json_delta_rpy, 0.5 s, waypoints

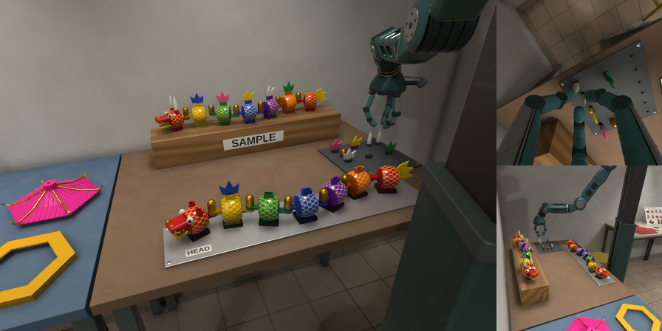R 573 -11 863, -1 0 -100, -85 52 1, 22, tips 0 -19 153, 16 9 152, -17 10 153. Base. Camera -329 230 1187, 86 18 -47, 18 -98 -5

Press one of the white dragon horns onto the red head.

{"arm": {"position": {"x": 7.2, "y": -2.0, "z": -4.6}, "rotation": {"roll": 0.1, "pitch": -0.6, "yaw": -0.3}, "thumb": {"thumb_x": 0.0, "thumb_y": 0.7, "thumb_z": -0.6}, "index": {"index_x": 0.0, "index_y": -0.2, "index_z": 0.0}, "middle": {"middle_x": 0.2, "middle_y": -0.3, "middle_z": -0.4}}}
